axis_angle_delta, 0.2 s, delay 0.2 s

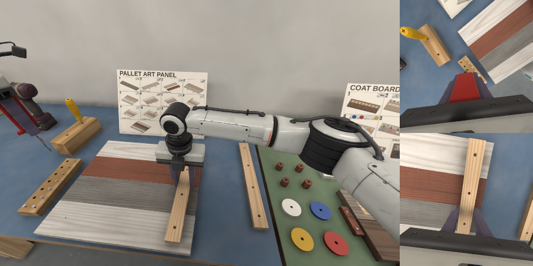R 455 51 47, 0 -1 -100, -11 -99 1, 39. L 531 508 219, 0 0 -100, -58 -82 -1, 42. Base. Head 0 40. Camera 156 1 515, 77 0 -64, 0 -100 0

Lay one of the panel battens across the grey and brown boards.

right position: 0.1 1.2 -1.0; rotation: 0.60 -0.80 0.03 0.5; gripper: 2.9
left position: 0.0 -0.1 0.2; gripper: 3.2
base: 0.0 0.0 0.0
head: -0.1 0.0
